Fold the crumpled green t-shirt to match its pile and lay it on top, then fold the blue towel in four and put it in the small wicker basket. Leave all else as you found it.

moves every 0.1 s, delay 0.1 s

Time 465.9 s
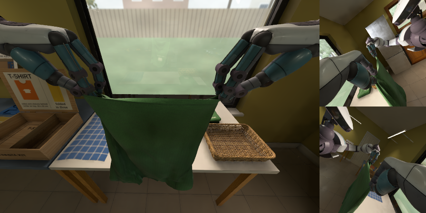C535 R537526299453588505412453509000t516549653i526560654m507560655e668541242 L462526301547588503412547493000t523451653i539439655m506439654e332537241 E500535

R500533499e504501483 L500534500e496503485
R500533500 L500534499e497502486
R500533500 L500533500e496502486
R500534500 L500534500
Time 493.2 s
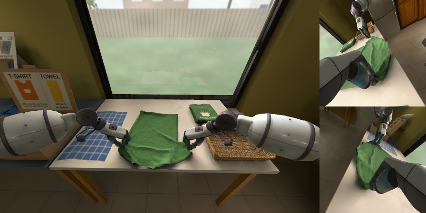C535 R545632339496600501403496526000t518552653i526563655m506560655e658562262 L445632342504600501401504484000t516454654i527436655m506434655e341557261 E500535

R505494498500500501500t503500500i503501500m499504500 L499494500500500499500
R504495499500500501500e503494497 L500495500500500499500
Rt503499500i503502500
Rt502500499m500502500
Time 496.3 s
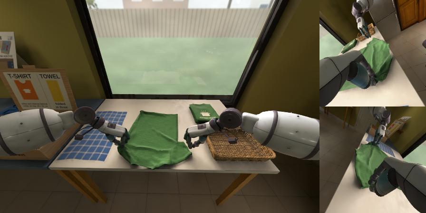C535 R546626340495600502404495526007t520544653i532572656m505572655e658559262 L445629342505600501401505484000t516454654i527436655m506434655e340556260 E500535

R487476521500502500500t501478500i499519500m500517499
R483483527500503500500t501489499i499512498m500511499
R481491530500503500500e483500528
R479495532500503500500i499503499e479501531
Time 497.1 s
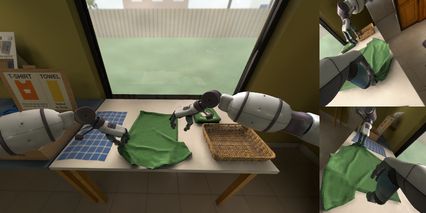C535 R530617365496600501406496533050t521523653i530593655m505592655e644559283 L445630342505600501401505484000t516454654i527436655m506434655e341556261 E500535

R472498536501504499500
R471498535501503499500
R471499534501503500500
R471501532501504500500e468499526
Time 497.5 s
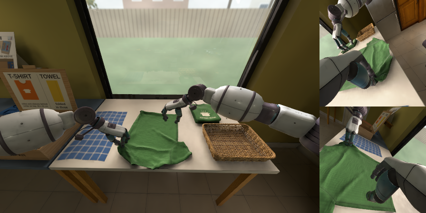C535 R518616381497600501407497538048t522524654i530592655m505592655e631561297 L445629342505600501401505484000t516454654i527436655m506434655e341556261 E500535

R470501530500504499500e467497525
R469501529500503499500e465499524
R467502528501503499500e464499523
R466503527501503499500e464499521
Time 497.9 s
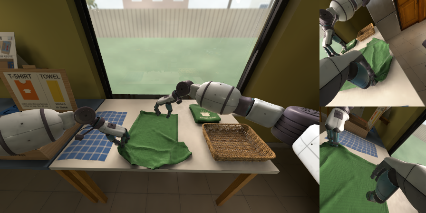C535 R503616395498600500410498543048t522524654i530592655m505592655e612560310 L445630342505600501401505484000t516454654i527436655m506434655e341556261 E500535

R466504527501504499500e462500520
R466504527501504500500e460500519
R466503527501503500500
R466504526501503499500
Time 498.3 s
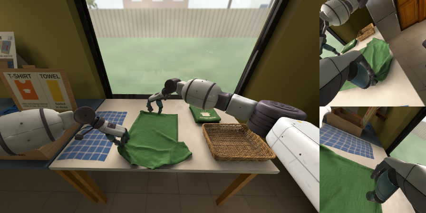C535 R490618405499600500412499547048t522524654i530592655m505592655e599560317 L445629342505600501401505484000t516454654i527436655m506434655e341556261 E500535

R466506526501504499500
R467507526501504499500
R468510525501503500500
R469514525501502500500e452502508
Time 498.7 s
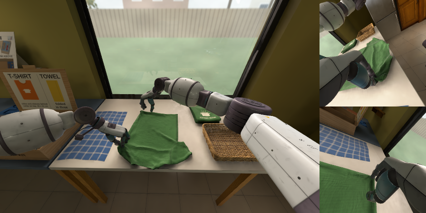C535 R476620417500600499414500552048t522524654i530592655m505592655e579560323 L445629342505600501401505484000t516454654i527436655m506434655e341556261 E500535

R471517523501502500500
R477515519501502500500
R484513513
R493506507
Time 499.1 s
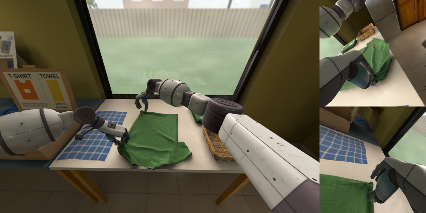C535 R464627426500600499416500554048t522524654i530592655m505592655e555563325 L445629342505600501401505484000t516454654i527436655m506434655e341556260 E500535

hold
R501500500
R500500500501501500500
L499500500
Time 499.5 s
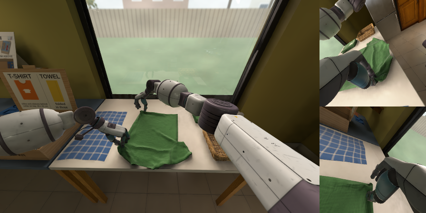C535 R463627427500600500416500554048t522524654i530592655m505592655e554563326 L445629342505600501401505484000t516454654i527436655m506434655e340556261 E500535

hold
hold
hold
R500503500500499500500t500503500i500497500m500498500
R499507500500498500500i500498500m500499500
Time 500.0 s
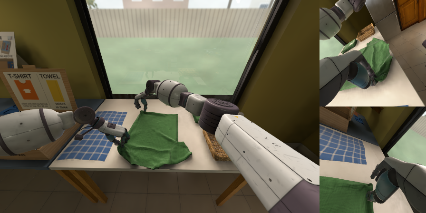C535 R463627427500600500416500554048t522524654i530592655m505592655e555563325 L445629342505600501401505484000t516454654i527436655m506434655e340556260 E500535

R497511500500497500500t500510498i500494499m500497499
R497514501500496500500t500502500i500498500m500497500
R497516501500496500500t500505499i500496499
R497515500500497500500t501509498i500493499m500496499
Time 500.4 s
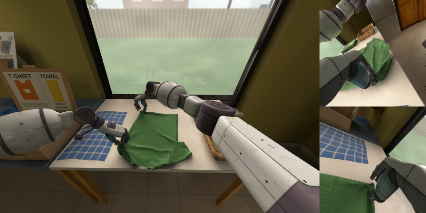C535 R462631427500600500414500551037t522531653i530587654m505590654e552565325 L445629342505600501401505484000t516454654i527436655m506434655e341556260 E500535

R497511500500497500500t500498500i500501500m500499500
R499508500
R499504500
hold
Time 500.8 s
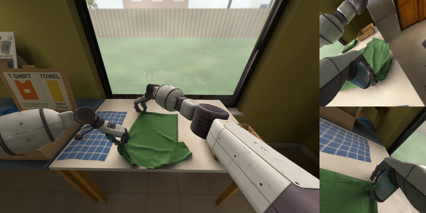C535 R461636427500600500412500547036t522531652i530587654m506588654e547568324 L445629342505600501401505484000t516454654i527436655m506434655e341556260 E500535

hold
R500500500t500501500i500499500m500499500
Rt500504500i500496500m500495500
hold
Ri500496500m500495500
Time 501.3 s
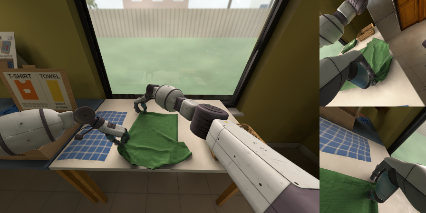C535 R461637427500600500412500547035t522530653i530586654m506585654e547568324 L445629342505600501401505484000t516454654i527436655m506434655e341556260 E500535

Rt500503500i500496500m500495500
Rt500503500i500496500m500495500
Ri500496500m500495500
Rt500503500i500496500m500495500
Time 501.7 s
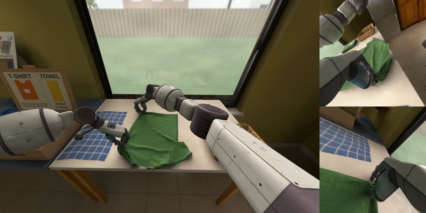C535 R461637427500600500412500547026t522534653i530581654m506579654e547568324 L445629342505600501401505484000t516454654i527436655m506434655e340556260 E500535

Rt500503500i500496500m500495500
Rt500504500i500496500m500495500
Rt500504500i500496500m500495500
Rt499504500i500496500m500495500
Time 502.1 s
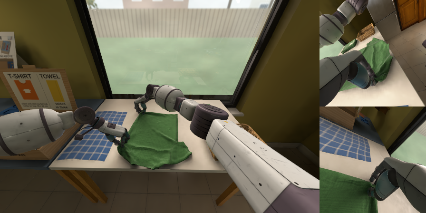C535 R461637427500600500412500547017t522537653i530576654m506573654e547568324 L445629342505600501401505484000t516454654i527436655m506434655e340556260 E500535

Rt499504500i500496500m500495500
Rt500504500i500496500m500495500
Rt500504500i500496500m500495500
Rt500505500i500495500m500495500
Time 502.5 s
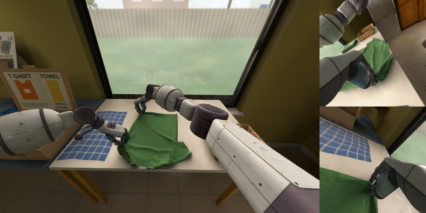C535 R461637427500600500412500547009t521541653i530572654m506568655e547568324 L445629342505600501401505484000t516454654i527436655m506434655e340556260 E500535

Rt500505500i500495500m500494500
Rt500505500i500495500
Rt500505500i500495500
Rt500506500i500494500
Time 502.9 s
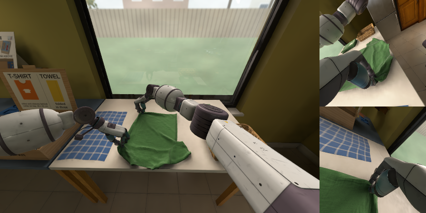C535 R461637427500600500412500547000t522545654i530567655m505562655e547568324 L445629342505600501401505484000t516454654i527436655m506434655e340556260 E500535

Rt500507499i500494499
Rt500507498m501497498
Rt501518494i499488496m501494497
Rt502527489i498482492m501491495
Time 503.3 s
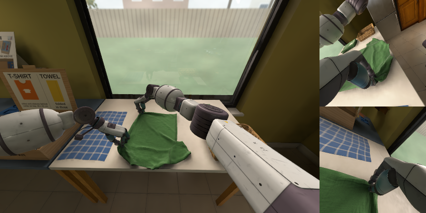C535 R461637427500600500412500547000t522546654i530565656m506561655e547568324 L445629342505600501401505484000t516454654i527436655m506434655e340556260 E500535

Rt503530488i498480491m501490495
Rm501491495
hold
hold
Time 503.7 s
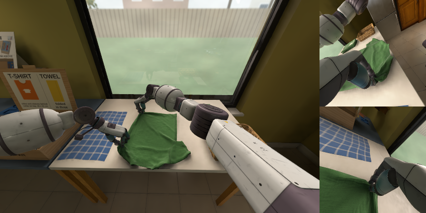C535 R461637427500600500412500547000t521547654i531564655m506561655e547568324 L445629342505600501401505484000t516454654i527436655m506434655e340556260 E500535

hold
R500496500 L501497500
R502490500 L503493500500501500500
R504484499 L506489499500502501500
R506482499e512489503 L509488498500502501500
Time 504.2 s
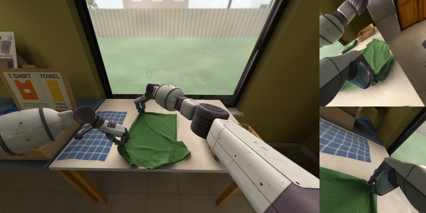C535 R461635427500600500412500547000t521547654i531564655m506561655e548567324 L445628342505600501401505485000t516454654i527436655m506434655e341556261 E500535

R508484499 L512489498500502501500
R510487499 L513490498499502502500
R511491498500499500500 L516491498499502502500
R514492498 L519492498500502502500e507496514
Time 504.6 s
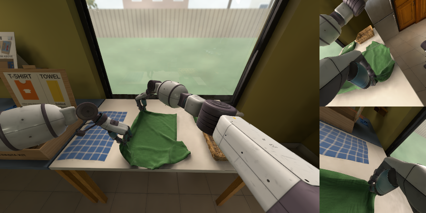C535 R465628426500600500412500547000t521548654i531564655m506561655e556564325 L450623341502600500401502488000t516454654i527436655m506434655e343555265 E500535

R515495498 L520495496500502502500e508495515
R515497497 L520496496500502501500
R514500497 L519501497
R515503498 L518506497500501500500
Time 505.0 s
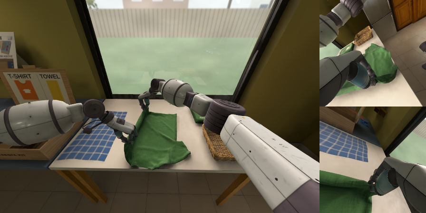C535 R471625425500600501412500547000t521548654i531564655m506561655e563564325 L459621339500600500400500491000t516454654i527436655m506434655e346554271 E500535

R514506498 L517511497
R514507498 L516513497500501500500
R512509498 L513514498
R509510498 L512514498
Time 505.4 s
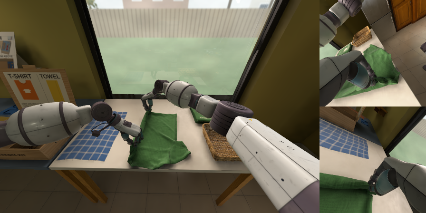C535 R477628424500600500411500546000t521548654i531564655m506561655e569566324 L466625338500600500400500492000t516454654i527436655m506434655e349557275 E500535

R507510499 L508513498
R505508499 L505510499
L502505500
L501502500
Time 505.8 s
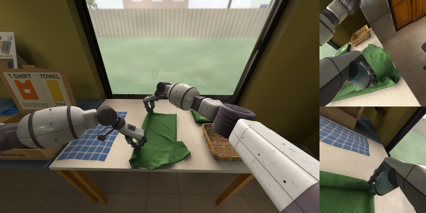C535 R480632424500600500411500547000t521548654i531564655m506561655e570568323 L469630338500600500400500492000t516454654i527436655m506434655e351559277 E500535

hold
hold
L499502500
L498504501
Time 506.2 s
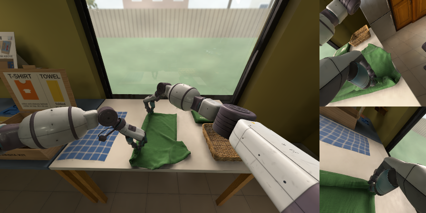C535 R480632424500600500411500546000t521548654i531564655m506561655e570568323 L469630338500600500400500492000t516454654i527436655m506434655e351560277 E500535

L497506501
L498506501
L498506501e500498501
Re500496501 L498505501
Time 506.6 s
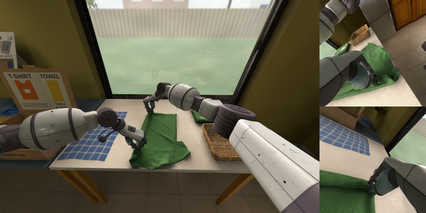C535 R480632424500600500411500547000t521548654i531564655m506561655e570568323 L468633338500600500400500492000t516454654i527436655m506434655e351560276 E500535

L498503501
hold
hold
hold
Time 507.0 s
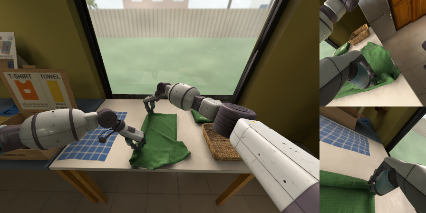C535 R480632424500600500411500546000t521548654i531564655m506561655e570567323 L468634338500600500400500492000t516454654i527436655m506434655e351560277 E500535

Lt508469488
Lt507479493i502510496m500502498
Lt506500498i503492501m500490500
Lt505516500i502481500m500488500
Lt504519500i500481500m500482500
Lt502519500i500480499m501484500
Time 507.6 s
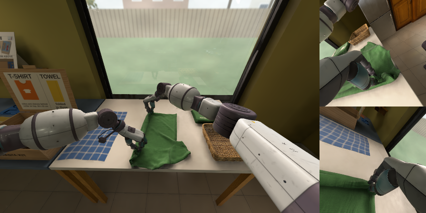C535 R480632424500600500411500546000t521548654i531564655m506561655e570567323 L468634338500600500400500492007t520455653i530429656m506427654e351560277 E500535

Lt501507500i500492499m501487500
Lt500501500i500498499m500497500
Lt500498500i500502500m500502500
hold
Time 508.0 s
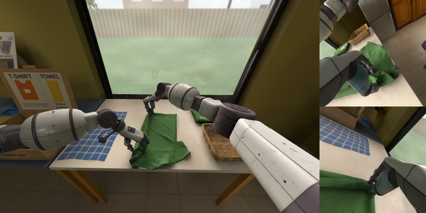C535 R480632424500600500411500546000t521548654i531564655m506561655e570567323 L468634338500600500400500492039t522471653i530413654m506411654e351560277 E500535

Lm500502500
hold
hold
L500492500t500502500i500498500m500498500
L500484500
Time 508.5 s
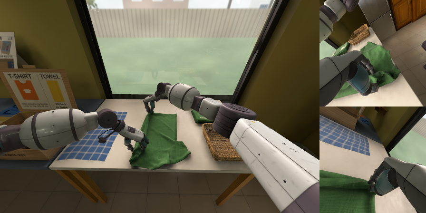C535 R480632424500600500411500546000t521548654i531564655m506561655e570567323 L468634338500600500400500492036t522470653i530414655m506414654e351560277 E500535

R500500500 L499477501i500498500
L496475502500500499500
L490476507500500497500
L483480513500499496500
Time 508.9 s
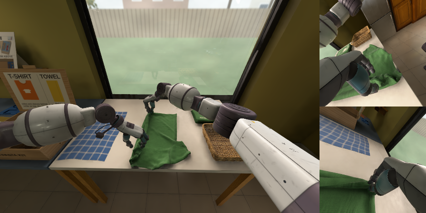C535 R480632424500600500411500546000t521548654i531564655m506561655e570567323 L467624339501600500400501492040t522472653i530412655m506412654e349556275 E500535

L482487515500499496500
L485493513500499496500
L491497507
hold
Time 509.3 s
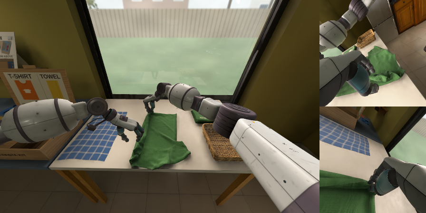C535 R480632424500600500411500546000t521548654i531564655m506561655e570567323 L461619344507600501401507491040t522472653i530412655m506412654e347556272 E500535

hold
hold
hold
L504504498t500498500i500502500m500501500
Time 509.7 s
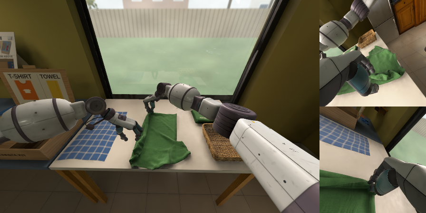C535 R480632424500600500411500547000t521548654i531564655m506561655e570567323 L460619345507600501401507491040t522472653i530412655m506412654e347556271 E500535

L508509495500501500500t500495500i500506500m500504500
L511514493500502499500t500495500e503503504
L512516492500502499500t500495500i500505500m500504500
L509516494500502499500t499500500i500501500m499500500
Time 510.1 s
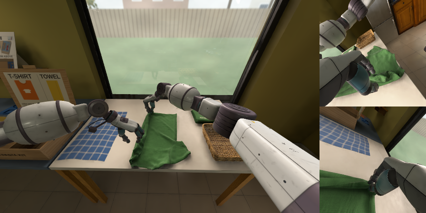C535 R480632424500600500411500546000t521548654i531564655m506561655e570567323 L463622343508600501401508492032t522468653i530417655m506415654e348557273 E500535

L505516497t500495499i500504499m500501500
L502515499t499500500i500501500
L500514499t500499500i500501500
L500511499t500495499i500504499m500502500
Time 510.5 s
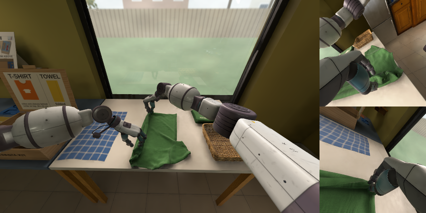C535 R480632424500600500411500546000t521548654i531564655m506561655e570567323 L466629341509600500401509494026t522465653i530420654m506416654e349560273 E500535

L500507500t500500501i500499500m500502500
L500504500t500501500
hold
Lt500501500
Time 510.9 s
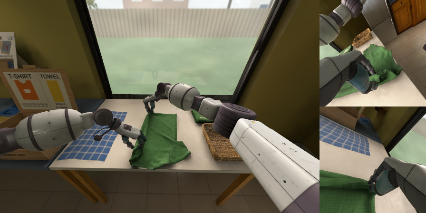C535 R480632424500600500411500546000t521548654i531564655m506561655e570567323 L465632341509600500401509494025t521465653i530420654m506418654e349562273 E500535

hold
Lt500499500i500502500m500501500
Lt500495500i500505500m500504500
hold
Lt500495500i500505500m500504500
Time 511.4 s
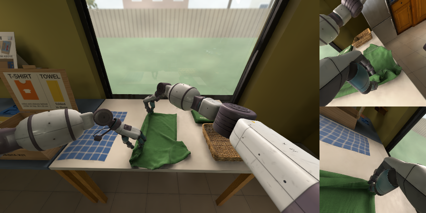C535 R480632424500600500411500546000t521548654i531564655m506561655e570567323 L465632341509600500401509494019t521462653i530423655m506421654e349562273 E500535

Lt500496500i500505500m500504500
Lt500496500i500505500m500504500
Lt500496500i500505500m500504500
Lt500496500i500505500m500504500
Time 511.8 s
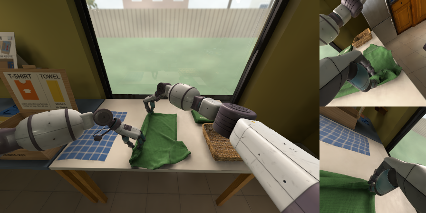C535 R480632424500600500411500546000t521548654i531564655m506561655e570567323 L465632341509600500401509494010t522457653i530428655m506426654e349562273 E500535

Lt500496500i500506500m500504500
Lt500495500i500506500m500505500
Lt500495500i500506500m500505500
Lt500494500i500507499m500505500
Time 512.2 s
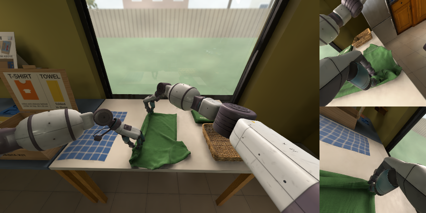C535 R480632424500600500411500546000t521548654i531564655m506561655e570567323 L465632341509600500401509494003t522455654i530433656m506430654e349562273 E500535

Lt500493499m500505500
Lt500497499m500505500
Lm500506500
Lt500489497i500508497m500502498
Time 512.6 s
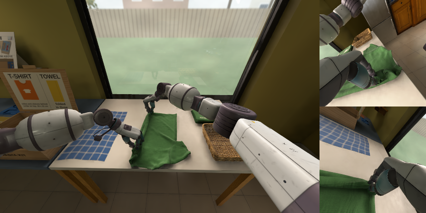C535 R480632424500600500411500546000t521548654i531564655m506561655e570567323 L465632341509600500401509494000t521456655i530435656m506435655e349562273 E500535

Lt501479494i499513495m500504497
Lt503469489i499519492m501506495
Lt503468488i498522491m501508496
hold
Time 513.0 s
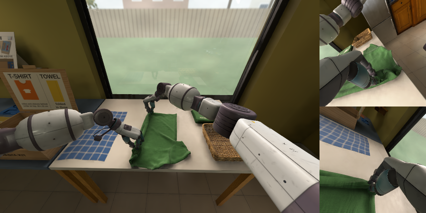C535 R480632424500600500411500546000t521548654i531564655m506561655e570567323 L465632341509600500401509494000t522453654i534436655m506436654e349562273 E500535

Lt503470488i494519492
Li495519492m500508496
Lt504469488
L501499500i496520491
L501496500
L501492500500500501500
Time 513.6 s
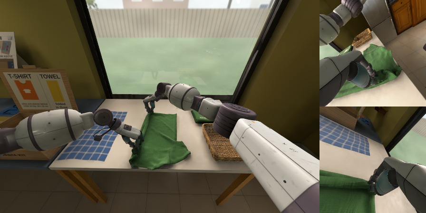C535 R480632424500600500411500546000t521548654i531564655m506561655e570567323 L466632341509600500401509494000t520452654i534437655m505436654e349562273 E500535

L502488499500500502500
L504485499500500502500
L505484499500500502500e502490506
L507485499500500503500
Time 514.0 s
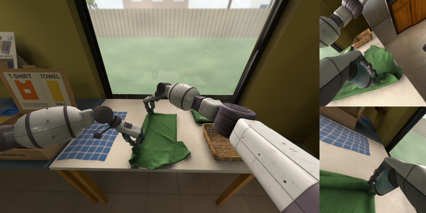C535 R480632424500600500411500546000t521548654i531564655m506561655e570567323 L467627341506600501400506494000t520452654i534437655m505436654e349559275 E500535

L510486499499500503500
L512488498499500503500
L511490499500500503500
L508494499
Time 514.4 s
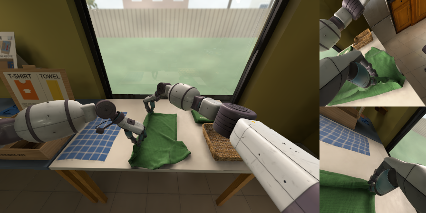C535 R480632424500600500411500546000t521548654i531564655m506561655e570567323 L471621340502600500400502494000t520452654i534437655m505436654e352556279 E500535

L504497499500500501500
hold
hold
hold
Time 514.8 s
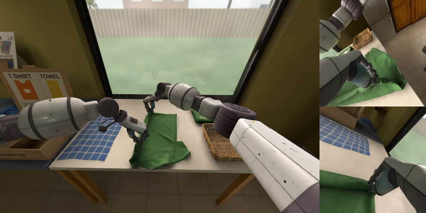C535 R480632424500600500411500546000t521548654i531564655m506561655e570567323 L472620340500600500400500494000t520452654i534437655m505436654e353555280 E500535

hold
R501500500500500501500 L504501499500500501500
R502500500501500502500 L508503499
R503501500502500504500 L512506498500500502500
R503502499503500505500 L514508498500500503500
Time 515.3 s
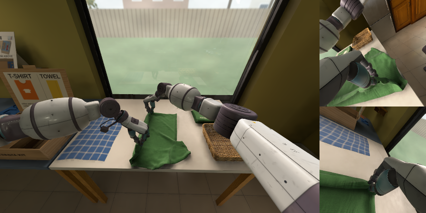C535 R481632424498600501411498547000t521548654i531564655m506561655e572567323 L474620339499600500400499494000t520452654i534437655m505436654e354556282 E500535

R503502499503500506500 L514509498500500504500
R502501499503500506500 L513510498500500503500e512501513
R502502500502501505500 L510512498500500503500e509500510
R502503500502500504500 L509513498500500502500e509502509
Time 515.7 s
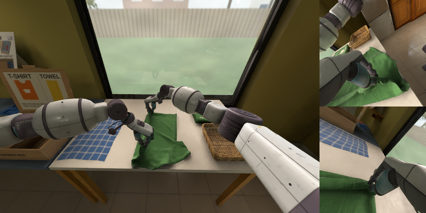C535 R481632423490599505412489546000t521548654i531564655m506561655e577571321 L479624339495600500400495494000t520452654i534437655m505436654e358557287 E500535

R501502499503500505500 L507515498500500502500
R502504498502500505500 L506516498500500502500
R502503500502500504500 L505513499500500502500
R500502500 L503510499
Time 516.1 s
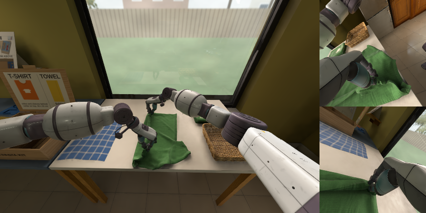C535 R482634423483598509413481546000t521548654i531564655m506561655e581576318 L483631338491600500401491494000t520452654i534437655m505436654e362559291 E500535

L501505499500500501500
L499502500
R500501500
hold
